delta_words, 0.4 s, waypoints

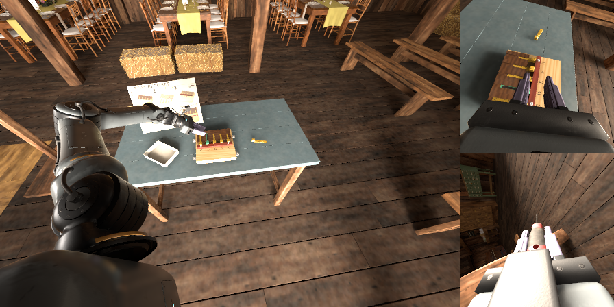R 268 587 -739, 44 65 -63, -56 74 37, 32. L -155 650 656, 78 62 14, 17 0 -99, 30. Head 64 53. Camera 820, 0 80 61, 100 0 0

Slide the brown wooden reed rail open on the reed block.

R down 40 tipaway 0 close 31 L right 1 down 40
